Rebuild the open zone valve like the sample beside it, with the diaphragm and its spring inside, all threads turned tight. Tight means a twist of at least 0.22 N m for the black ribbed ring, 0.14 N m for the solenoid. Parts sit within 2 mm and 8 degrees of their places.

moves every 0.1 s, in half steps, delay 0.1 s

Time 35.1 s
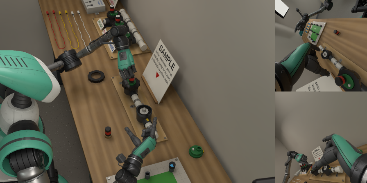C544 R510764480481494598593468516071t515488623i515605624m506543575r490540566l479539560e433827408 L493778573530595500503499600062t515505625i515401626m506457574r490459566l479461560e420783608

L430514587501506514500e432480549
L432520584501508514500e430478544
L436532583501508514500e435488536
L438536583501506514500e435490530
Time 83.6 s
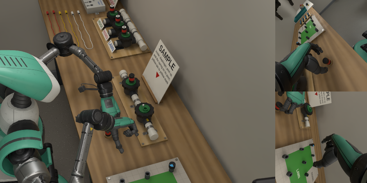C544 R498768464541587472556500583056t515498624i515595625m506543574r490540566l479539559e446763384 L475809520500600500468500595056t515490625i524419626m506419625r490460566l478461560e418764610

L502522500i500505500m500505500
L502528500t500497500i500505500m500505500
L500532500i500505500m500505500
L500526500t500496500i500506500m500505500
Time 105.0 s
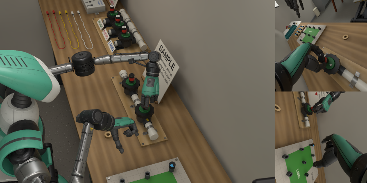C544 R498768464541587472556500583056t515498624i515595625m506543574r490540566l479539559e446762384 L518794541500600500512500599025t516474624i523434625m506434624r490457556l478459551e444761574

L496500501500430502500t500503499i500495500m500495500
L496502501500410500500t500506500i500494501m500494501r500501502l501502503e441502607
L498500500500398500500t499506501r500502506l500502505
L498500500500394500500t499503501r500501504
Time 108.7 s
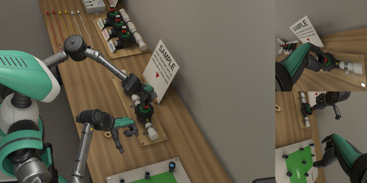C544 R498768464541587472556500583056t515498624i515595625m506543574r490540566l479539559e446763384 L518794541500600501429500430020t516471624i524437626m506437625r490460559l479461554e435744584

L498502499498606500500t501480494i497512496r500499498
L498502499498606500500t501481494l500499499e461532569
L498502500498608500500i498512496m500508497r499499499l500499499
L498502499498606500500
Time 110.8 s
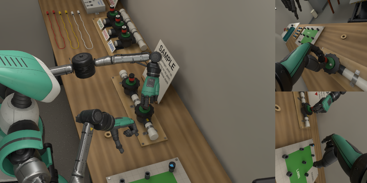C544 R498768464541587472556500583056t515498624i515595625m506543574r490540566l479539559e446763384 L517794541500600500523500597020t516472624i523437626m506437625r489457556l478458551e446760565

L498496499
hold
Lt500479494
hold
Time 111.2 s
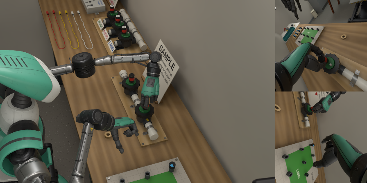C544 R498768464541587472556500583056t515498624i515595625m506543574r490540566l479539559e446763384 L517794541500600500522500597020t515472625i523437626m506437625r489457556l478458551e446760567

Lt500488497i499507498m500505498
Lt500499500i500501500m500501500
L500496500t500501500i500499500m500499500
L500498500t500501500i500498500m500498500
L500500500500492500500t500501499i500498499m500498499
L500502502500476500500t500502500i500497500m500497500
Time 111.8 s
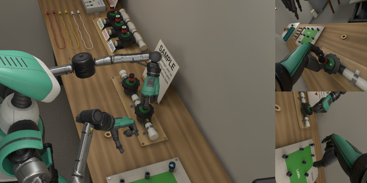C544 R498768464541587472556500583056t515498624i515595625m506543574r490540566l479539559e446763384 L518794541500600500522500598025t515475625i524435626m506435625r489457556l478458551e446760568

L500500502500464500500t500507499i500491500m500493500r500501502l500501501
L499500502500450500500m500493500r500502506l501502505e468506588
L498500500500430500500t500503500r500501504l500501504
L496500501500414500500i500499499r501503504l501502504
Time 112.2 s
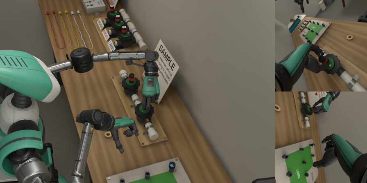C544 R498768464541587472556500583056t515498624i515595625m506543574r490540566l479539559e446763384 L518794541499600501483499599039t515481624i524426626m506427625r490459560l478460555e439762586

L496500499500404498500r501502504l501502503
L498500499500398498500l501501503e449468562
L500498498500396498500r500500502
L498498499500398500500r500500502l500500501
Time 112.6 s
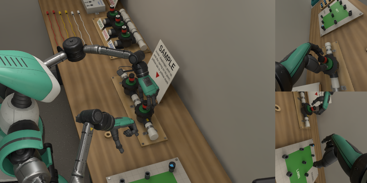C544 R498767464541587472556500583056t515498624i515595625m506543574r490540566l479539559e446763384 L518794541500600501428499570039t515480625i524427625m506427625r491461564l479462558e428756599

L498500499500398500500l500500501
L500500500500396498500r499499501e503446477
L502500500500396498500
L502498500500396500500e529456440
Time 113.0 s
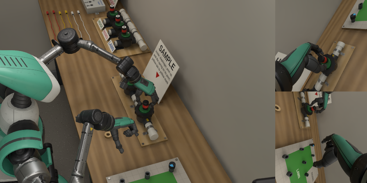C544 R498768464541587472556500583056t515498624i515595625m506543574r490540566l479539559e446763384 L517794541500600500400500503039t515480625i524427625m506427625r490460565l479461559e428746596

L500498500502396500500l500500501
L500498500502396500500
L500498500502396501500e544486407
L500498500502396501500
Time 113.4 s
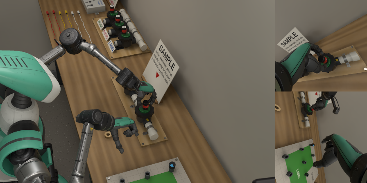C544 R498768464541587472556500583056t515498624i515595625m506543574r490540566l479539559e446763384 L518794541501600500425500434039t515480625i524427625m506427625r490460566l478461560e436741580

L500498498502396501500
L497500497500400502500
L499498496500412500500e534546412
L497498497500432500500
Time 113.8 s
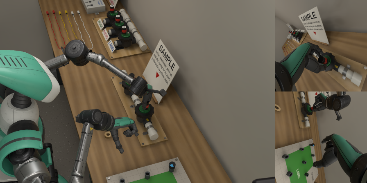C544 R498768464541587472556500583056t515498624i515595625m506543574r490540566l479539559e446763384 L518794541500600500489500401039t515480625i524427625m506427625r490460566l478461560e444747560

L496502499500462502500
L498500499
hold
hold
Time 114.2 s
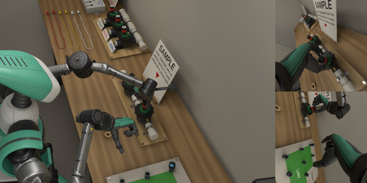C544 R498768464541587472556500583056t515498624i515595625m506543574r490540566l479539559e446763384 L518794541500600500513500401039t515480625i524427625m506427625r490460566l478461560e445750554

hold
hold
L500500500
L498502500
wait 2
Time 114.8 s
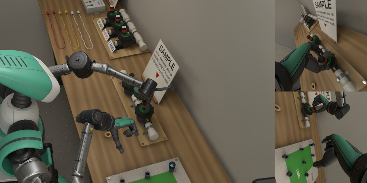C544 R498768464541587472556500583056t515498624i515595625m506543574r490540566l479539559e446763384 L517794541500600500512500401039t515480625i524427625m506427625r490460566l478461560e445750555

Lt500499499
L500498500t500493499i500505500m500506500
Lt500488500i500511500m500511500
L500498500i500511500m500511500
Lt500497500i500501500m500501500l501500499
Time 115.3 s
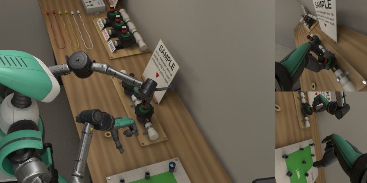C544 R498768464541587472556500583056t515498624i515595625m506543574r490540566l479539559e446763384 L518794541500600500512500401023t515472625i524435625m506435626r490460566l478461560e445750554

Lt501485495i499504498m500505497r500500498l501499498
Lt503472488i498511495m499512493r500500497l501500497
Lt504468485i498515494m499516492l501500497
Lt504466484i498518494m499518492r500500497l501500497
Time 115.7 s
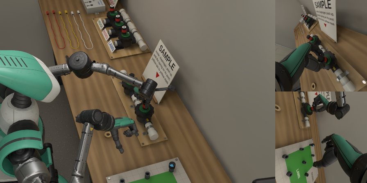C544 R498768464541587472556500583056t515498624i515595625m506543574r490540566l479539559e446763384 L518794541500600500512500401019t516469623i524435624m506435624r490460563l479461557e445750554

Lm500518492r500500497
Ll500500498
L498498500500516500500r500499497l500500498e498500525
L500498500500542500500
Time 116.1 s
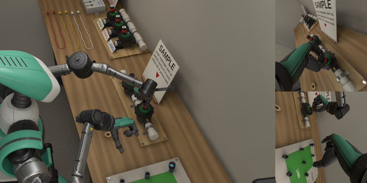C544 R498768464541587472556500583056t515498624i515595625m506543574r490540566l479539559e446763384 L517794541500600501508501400019t516469623i525436625m507435625r490460560l479461554e445750556

L500498502498570500500t503469487i497516495m498517493r500499497l500499498
L499498502498588500500
L499500502498598500500t503470487i497514495m499516493r500499498
L498500500498602500500t502472489m500514494l500499499
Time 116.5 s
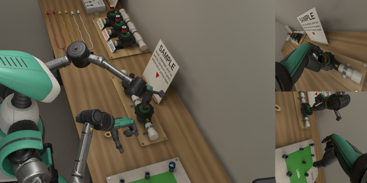C544 R498768464541587472556499583056t515498624i515595625m506543574r490540566l479539559e446763384 L518794541500600500451500413019t516470624i524436625m505436625r490459557l478460552e440747575

L500500500498602500500t501473490i497512496r500499499
L500500500498602500500t501474490m500513495r500499499l500499499
L498500500498602500500r500499499
L498500500498602500500t501474490i498512496m501512495e462528565
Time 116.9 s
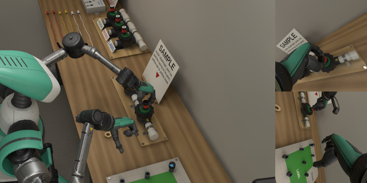C544 R498768464541587472556500583056t515498624i515595625m506543574r490540566l479539559e446763384 L517794541499600501403500478019t516470624i523436625m505436625r490458556l478459551e432751593

L500500500498602500500
L500500498498604500500
L500500498498604500500e494540518
L500500500498602500500
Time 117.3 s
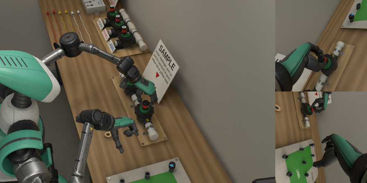C544 R498767464541587472556500583056t515498624i515595625m506543574r490540566l479539559e446763384 L517794541499600501413499550020t516470624i523436625m506436625r490457556l478459551e428758600

L500498498498602500500
L500498498498602500500
L501498498498602500500
L501498498498602499500e556500415
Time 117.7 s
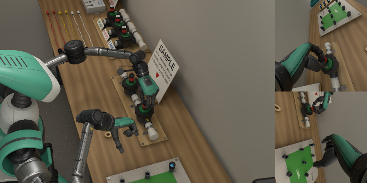C544 R498768464541587472556500583056t515498624i515595625m506543574r490540566l479539559e446763384 L518794542499600501461499592020t516470624i523436625m506436625r490457556l478459551e435765592

L500498498500592498500t500473490
L501496498502576500500
L501496498502554500500
L500496498502526500500
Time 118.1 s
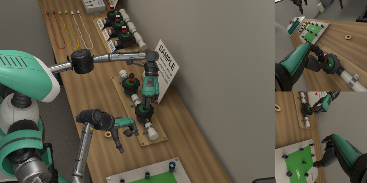C544 R498768464541587472556500583056t515498624i515595625m506543574r490540566l479539559e446763384 L518795541500600500515501599020t517471624i523436625m506436625r490457556l478459551e445762572

hold
hold
L500496498
Lt499485495i499507498m500507497
Lt500498500i500501500m500501500
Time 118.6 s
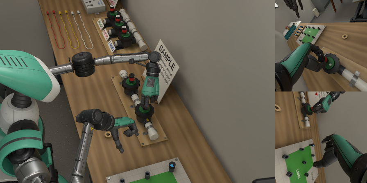C544 R498768464541587472556500583056t515498624i515595625m506543574r490540566l479539559e446763384 L518795541500600500519500598020t516471624i524436625m506436625r490457556l478459551e445762569

Lt500501500i500499500m500499500
L500496500t500501500i500498500m500498500
L502498501502490500500t500501500i500497500m500497500
L500500502502470500500i500497500m500497500e484506561
